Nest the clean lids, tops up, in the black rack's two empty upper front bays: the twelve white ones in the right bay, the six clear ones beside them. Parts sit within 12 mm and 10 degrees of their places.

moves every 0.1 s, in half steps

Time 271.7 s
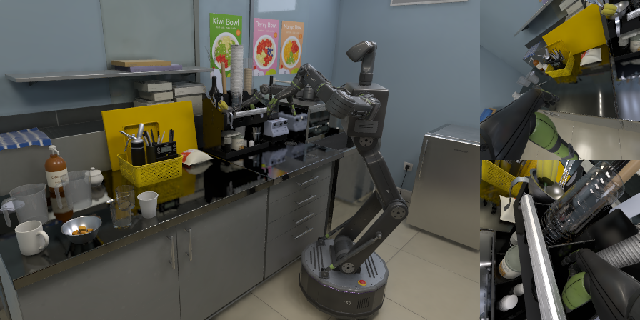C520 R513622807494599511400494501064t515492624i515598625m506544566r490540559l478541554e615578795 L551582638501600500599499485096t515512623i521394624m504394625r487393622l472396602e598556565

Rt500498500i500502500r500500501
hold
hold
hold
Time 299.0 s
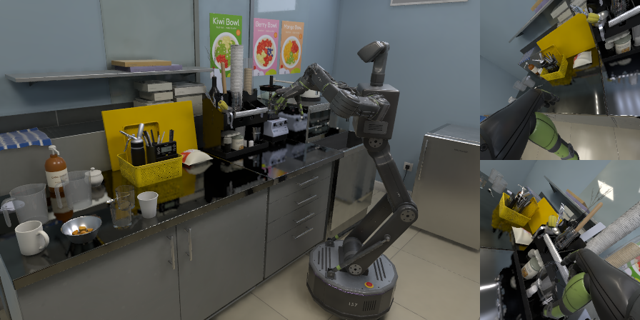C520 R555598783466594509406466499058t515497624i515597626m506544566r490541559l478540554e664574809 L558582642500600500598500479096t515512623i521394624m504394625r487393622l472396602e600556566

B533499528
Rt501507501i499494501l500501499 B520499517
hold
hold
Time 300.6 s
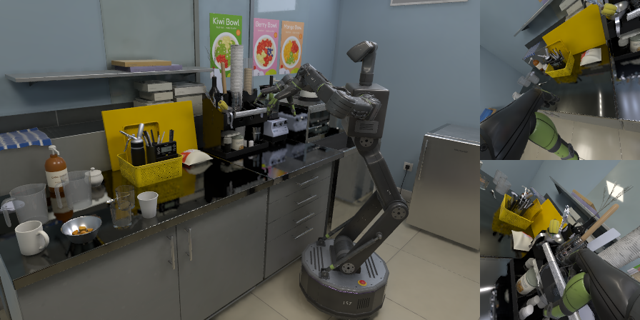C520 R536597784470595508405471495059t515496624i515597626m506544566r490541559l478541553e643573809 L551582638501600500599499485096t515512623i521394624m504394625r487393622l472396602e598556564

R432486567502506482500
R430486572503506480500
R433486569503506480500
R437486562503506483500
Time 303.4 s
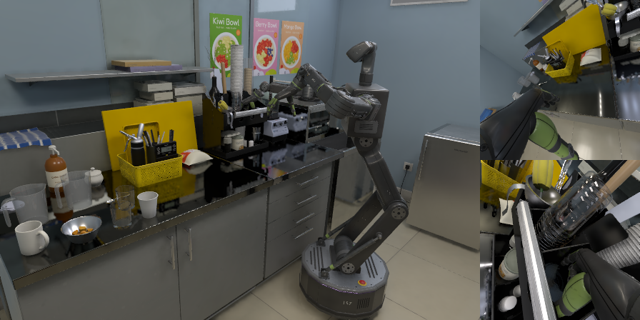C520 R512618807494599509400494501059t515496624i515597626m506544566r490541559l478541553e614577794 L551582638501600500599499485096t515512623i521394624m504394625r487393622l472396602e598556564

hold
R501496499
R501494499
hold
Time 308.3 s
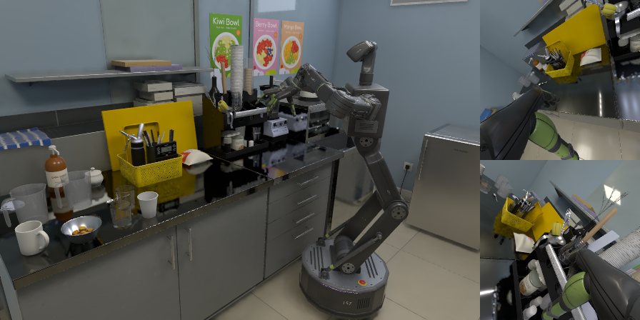C520 R541598778466594507406466493066t515491624i515601625m506543574r490540566l478539559e648574811 L551582638501600500599499485096t515512623i521394624m504394625r487393622l472396602e598556564

hold
hold
hold
hold
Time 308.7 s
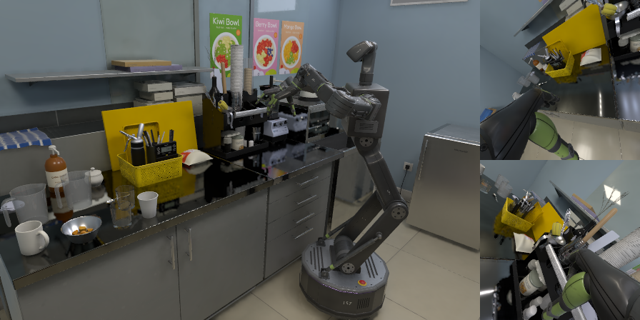C520 R540598778466594507406466493066t515491624i515601625m506543574r490540566l478539559e648574810 L551582638501600500599499485096t515512623i521394624m504394625r487393622l472396602e598556564

done
